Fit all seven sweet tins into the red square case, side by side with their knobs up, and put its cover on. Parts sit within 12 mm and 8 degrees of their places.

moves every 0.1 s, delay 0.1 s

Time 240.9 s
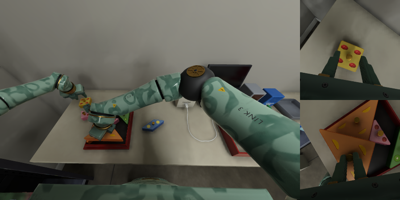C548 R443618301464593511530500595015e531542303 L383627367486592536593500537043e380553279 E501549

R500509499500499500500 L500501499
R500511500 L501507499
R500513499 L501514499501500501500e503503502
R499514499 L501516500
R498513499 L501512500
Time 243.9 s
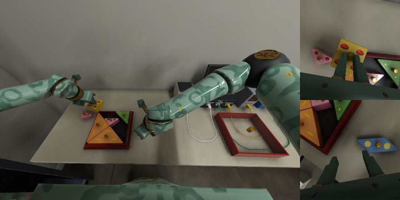C548 R497613304473592528572500570054e577534308 L423612341506592539599501484015e372545268 E501549

R560501502499516500500 L548500468499518499500e503502505
R560501502499515499500 L548500468500518500500e505502509
R559501502500515499500 L546501468500518500500
R559500502500515500500 L545502469499517500500
R559500501500516500500e551497465 L539505473499515499500
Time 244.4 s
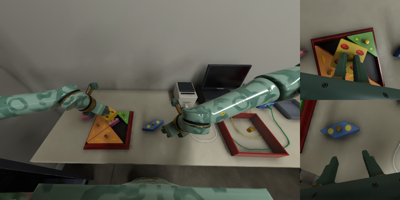C548 R528613306481592533588501548054e605533296 L447612325518592535589500455015e375546273 E501549

R560501501500516499500e548496461 L530510479500512499500
R558501502500515499500 L518512487500507500500
R558500502500515500500e546508446 L508510494500503500500
R558500501500515500500e543513440 L502506498
R559501501500516499500e535516439
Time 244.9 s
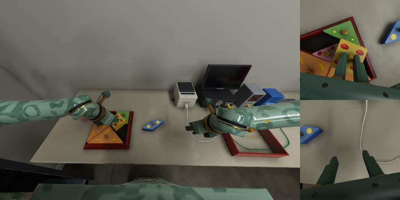C548 R558613308490592537597501523054e629535270 L456617319522592532583499444015e377550277 E501549

R559500502500516499500e528510440
R559500501500515499500e520508442
R558500501500515500500
R559500502500515500500 L500499500
R559500502500515499500
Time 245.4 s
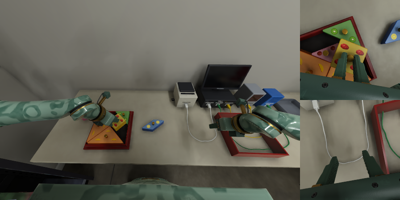C548 R589614309501592538600501495054e639540241 L456618319522592532583499444015e377550277 E501549

R558500502501515499500
R558500501500516499500
R558500501500515500500
R558500501500515500500
R557501501501515499500e498503485
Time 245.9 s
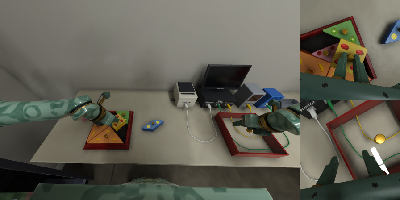C548 R622614310513592536594501466054e640541226 L456618319522592532583499444015e377550277 E501549

R550503502501513499500e499504492
R539507501500510499500e499504498
R525509500500507500500e500501502
R512508500
R503506499
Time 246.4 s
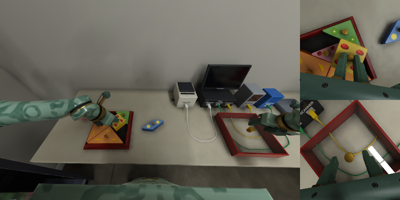C548 R637617311517592535589501454054e639542224 L456618319522592532583499444015e377550277 E501549

R499502500500500499500
hold
hold
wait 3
R499500500
hold
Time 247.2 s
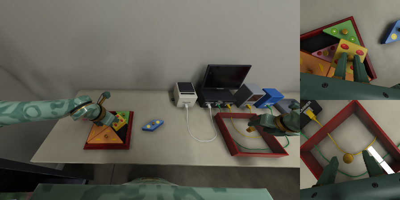C548 R637618311518592535589500454054e640542225 L456618319522592532583499444015e377550277 E501549

hold
hold
L499501500500502500500
L499504499500503500500
L499508499
L500510500
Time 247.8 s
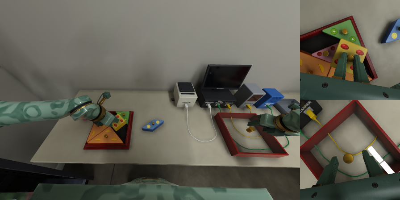C548 R637618311518592535589500454054e640542225 L455619319523592532582499442015e377550276 E501549

L500512500
L500513499
L499514499
L498514500
L498513500
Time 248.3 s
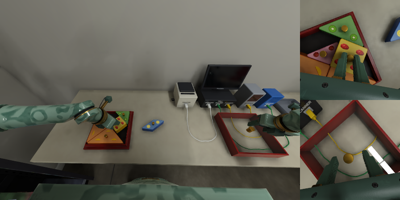C548 R637618311518592535589500454054e640542225 L455626319523592532582499442015e378554276 E501549

L498512500
L498509499
L499505499
L500502500
hold
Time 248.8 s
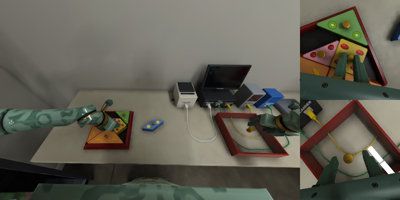C548 R637618311518592535589500454054e640542225 L454631319523592532582499442015e379556276 E501549

hold
hold
L499499500500500499518
hold
L499500499500500500500
L500500499
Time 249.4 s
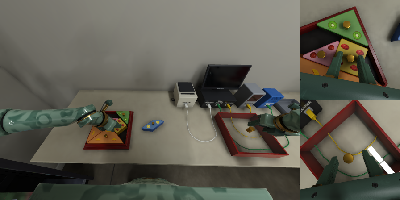C548 R637618311518592535589500454054e640542225 L454631319524592532582499442033e378556276 E501549

L501492499
L501478500
L508468501500497500511e502485508
L522464501499492500500
L537471502499487501500
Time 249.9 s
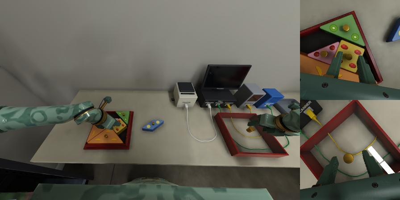C548 R637618311518592535589500454054e640542225 L457622320523592532583499445044e380551279 E501549

L547483503498483501500
L552493504498481501500
L553497504498481501500
L553499503498481501500e564500538
L552500502498481500500e567488533
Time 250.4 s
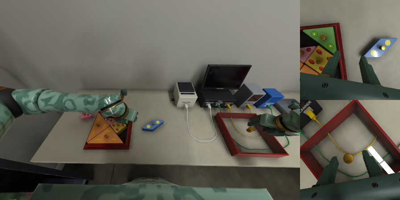C548 R637618311518592535589500454054e640542225 L481615321510593534596499473044e407554301 E501549

L551504502499482500500e566484526
L548511502499483500500e566485518
L538519501499486500500e555491510
L523524500499491500500e537498504
L510523500e518505501
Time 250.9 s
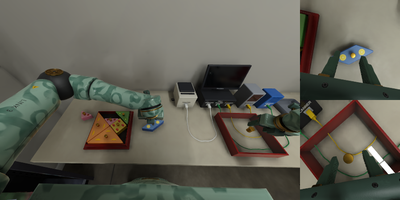C548 R637618311518592535589500454054e639542225 L504621323499594534600500503044e437548310 E501549

L503516500
L500508500500500499500
hold
hold
hold
